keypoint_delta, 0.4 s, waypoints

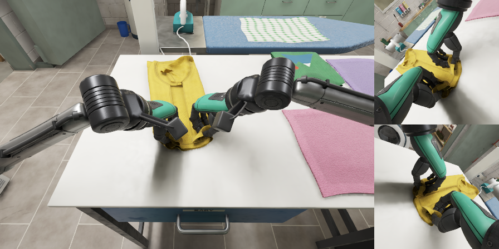R 45 365 283, -3 100 -3, -71 0 70, 6, tips 16 41 121, 21 60 123, 4 65 124, -13 62 122, -28 64 110. L -48 365 266, 4 100 -2, -42 0 -91, 7, tips 17 -41 121, 21 -61 124, 4 -64 124, -13 -62 122, -28 -64 109. Base. Head 0 42. Camera 1281, 0 76 65, 100 0 0

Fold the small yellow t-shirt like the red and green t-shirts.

R502503500496500502505501493t501512496i500491498m500493499r500496500l501496500 L499502500503500505497500492t500491498i500508499m500505499r500504500l500503500 B500500500
